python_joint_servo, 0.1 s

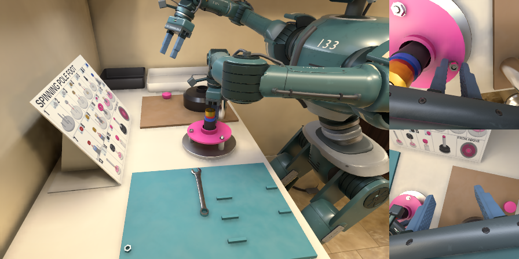R joints 127 72 -106 112 -81 74 15, 474 -303 273, 46 21 -86, 43 -90 1, 66. L joints 91 -12 -97 87 -88 83 73, 327 -151 74, 0 0 -100, -42 -91 0, 21. Torso joints 361. Base. Camera 517 580 477, -14 -85 -52, -99 16 0
right.servo_j([2.211, 1.261, -1.857, 1.953, -1.412, 1.292, 0.261])
right.gripper.move(0.066)
left.servo_j([1.594, -0.206, -1.696, 1.512, -1.543, 1.445, 1.281])
left.gripper.move(0.021)
torso.move(0.361)
base.move(0.000, 0.000, 0.000)

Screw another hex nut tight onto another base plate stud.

left.servo_j([1.601, -0.210, -1.702, 1.515, -1.542, 1.441, 1.794])
